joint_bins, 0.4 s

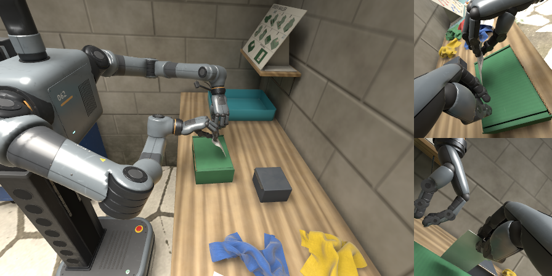R joints 64 30 -92 107 -21 -87 107, 555 93 185, 70 8 -71, 71 8 70, 0, tips 16 41 122, 24 52 124, 6 53 124, -13 49 120. L joints 42 62 -34 102 92 -75 -30, 569 208 159, -8 8 -99, -34 94 10, 4, tips 17 -37 124, 24 -57 125, 6 -57 124, -14 -58 121. Torso joints 681. Base. Camera 497 -575 662, 4 80 -59, 100 -1 5

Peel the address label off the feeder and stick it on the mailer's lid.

128 126 127 127 126 126 127 0 128 128 128 128 128 128 128 128 128 128 127 127 129 126 127 127 127 128 126 9 128 128 128 128 128 128 128 128 128 128 128 128 128 128 128 128
